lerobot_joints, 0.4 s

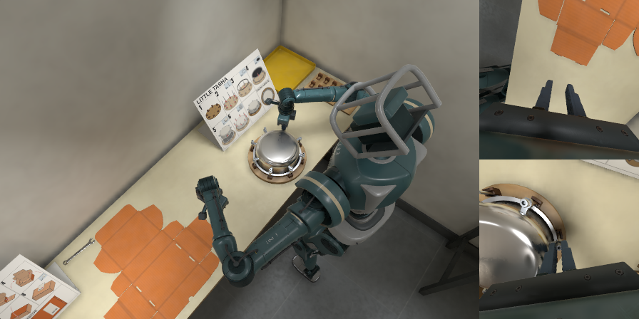R joints 58 18 -65 90 59 -103 29, 465 -59 104, 0 -1 -100, 54 -84 1, 10. L joints 78 92 -85 115 87 -84 131, 339 441 165, 0 1 -100, 95 30 0, 26. Torso joints 473. Base. Camera -118 605 1381, 40 -27 -88, -65 -76 -6
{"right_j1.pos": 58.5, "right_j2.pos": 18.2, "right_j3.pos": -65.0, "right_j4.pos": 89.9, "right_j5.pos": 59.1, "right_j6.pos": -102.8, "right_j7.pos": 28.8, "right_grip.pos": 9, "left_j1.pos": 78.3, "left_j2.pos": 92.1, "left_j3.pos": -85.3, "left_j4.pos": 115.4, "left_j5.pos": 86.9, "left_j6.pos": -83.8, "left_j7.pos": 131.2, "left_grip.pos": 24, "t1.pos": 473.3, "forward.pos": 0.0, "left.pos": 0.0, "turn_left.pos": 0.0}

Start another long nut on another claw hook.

{"right_j1.pos": 56.9, "right_j2.pos": 17.7, "right_j3.pos": -63.3, "right_j4.pos": 89.6, "right_j5.pos": 57.5, "right_j6.pos": -103.5, "right_j7.pos": 82.9, "right_grip.pos": 0, "left_j1.pos": 78.3, "left_j2.pos": 92.0, "left_j3.pos": -85.4, "left_j4.pos": 115.3, "left_j5.pos": 86.9, "left_j6.pos": -83.8, "left_j7.pos": 131.2, "left_grip.pos": 24, "t1.pos": 473.8, "forward.pos": 0.0, "left.pos": 0.0, "turn_left.pos": 0.0}
